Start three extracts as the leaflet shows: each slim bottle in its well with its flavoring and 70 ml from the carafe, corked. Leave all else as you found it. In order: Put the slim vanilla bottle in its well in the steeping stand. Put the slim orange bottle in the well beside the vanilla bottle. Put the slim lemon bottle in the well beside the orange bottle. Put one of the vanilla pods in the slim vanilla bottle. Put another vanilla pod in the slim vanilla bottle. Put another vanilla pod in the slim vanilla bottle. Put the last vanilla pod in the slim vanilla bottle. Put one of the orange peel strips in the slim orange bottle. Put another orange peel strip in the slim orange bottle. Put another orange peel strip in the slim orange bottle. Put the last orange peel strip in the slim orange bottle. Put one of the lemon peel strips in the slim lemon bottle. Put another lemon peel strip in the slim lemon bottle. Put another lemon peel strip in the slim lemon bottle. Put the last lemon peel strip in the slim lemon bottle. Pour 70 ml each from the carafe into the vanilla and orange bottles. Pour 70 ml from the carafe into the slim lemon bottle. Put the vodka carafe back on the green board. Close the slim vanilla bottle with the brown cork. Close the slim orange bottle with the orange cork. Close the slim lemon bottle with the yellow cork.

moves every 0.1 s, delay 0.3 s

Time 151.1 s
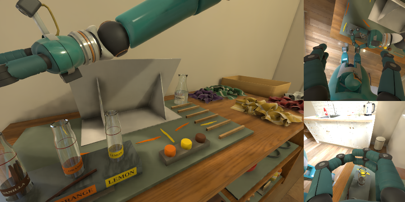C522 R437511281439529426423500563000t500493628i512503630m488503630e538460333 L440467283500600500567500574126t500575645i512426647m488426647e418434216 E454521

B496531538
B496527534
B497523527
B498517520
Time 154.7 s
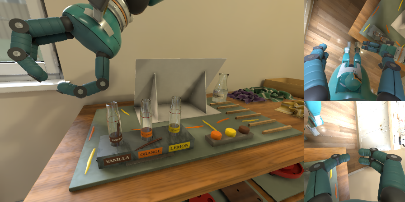C522 R466511293454569444428434477018t500482629i512517630m488517631e561441331 L446465288500600500569500572126t500575645i512426647m488426647e423433222 E454521

R508505503512489504500
R505504502508493502500
hold
hold
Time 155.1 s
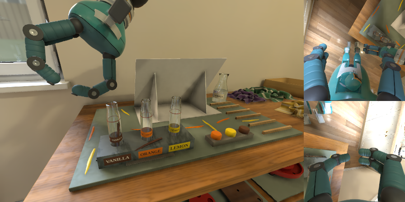C522 R470513295458576450439436453018t500482629i512517630m488517631e562439331 L446465288500600500569500572126t500575645i512426647m488426647e423433222 E454521

R503502502506494502500
R507504503511489504500
R508506503513487504500
R508507504513487503500
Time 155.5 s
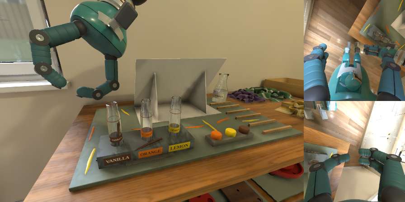C522 R470514295460578452443438446018t500482629i512517630m488517631e562438330 L446466288500600500569500572126t500575645i512426647m488426647e423433222 E454521

R508507504513486503500
R508507504512486503500
R508508505512486502500
R508508505513487502500
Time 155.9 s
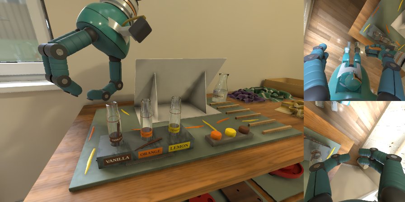C522 R474517297464585461460448425018t500482629i512517630m488517631e562437330 L446465288500600500569500572126t500575645i512426647m488426647e423433222 E454521

R509508505513486502500
R509509505512486501500
R508510505512486500500e495494498
R508510505512486500500e495495498
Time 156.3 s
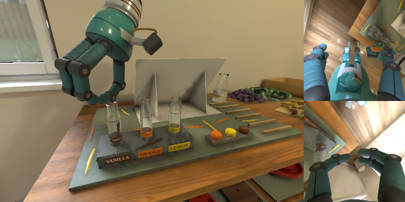C522 R478521299468590470479463410018t500482629i512517630m488517631e562436329 L446465288500600500569500572126t500575645i512426647m488426647e423433222 E454521

R508510506512486500500e495496498
R509510506512485499500
R510512507511485499500
R510512508511486499500
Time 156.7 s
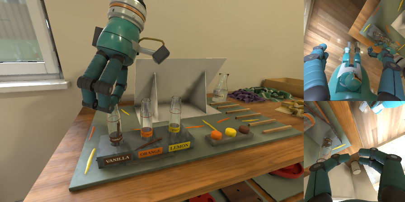C522 R482525302473594481499480402018t500482629i512517630m488517631e561434328 L446465288500600500569500572126t500575645i512426647m488426647e423432222 E454521

R510513508512486498500
R509514508512485497500
R510515509511485497500
R511517510511485496500
